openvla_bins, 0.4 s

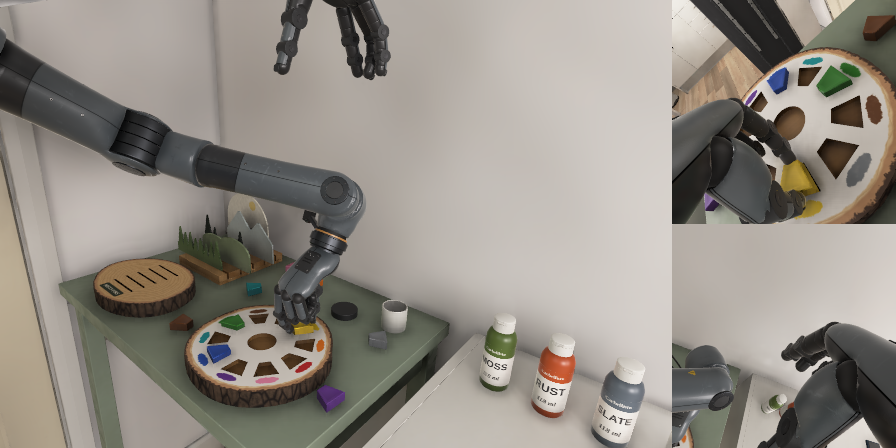R -13 -198 529, -3 94 33, 83 -16 53, 96, tips 17 -13 122, 29 106 123, 6 107 125, -18 107 121. L -61 171 741, 5 92 39, 70 -31 65, 15, tips 16 -25 124, 25 -66 125, 6 -45 64, -13 -42 57. Camera 453, 3 -94 -33

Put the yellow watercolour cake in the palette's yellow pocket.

128 128 128 128 128 128 255 128 128 128 128 128 128 128 128 128 128 128 128 129 130 129 119 123 143 2 128 129 129 128 128 128 128 128 128 128 128 128
